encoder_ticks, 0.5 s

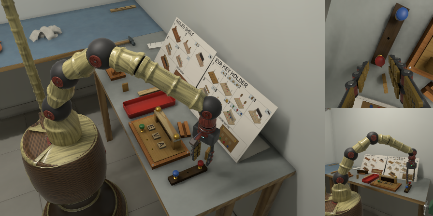R joints 45 25 19 71 0 66 -72, 512 -472 85, 0 1 -100, -46 89 1, 44. Torso joints 98. Base. Camera 44 -1112 1073, 30 67 -68, 91 -42 0
2556,2330,2259,2852,2054,2803,1228,44,98,0,0,2048

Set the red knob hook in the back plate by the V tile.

2555,2328,2273,2867,2051,2773,1029,44,98,0,0,2048
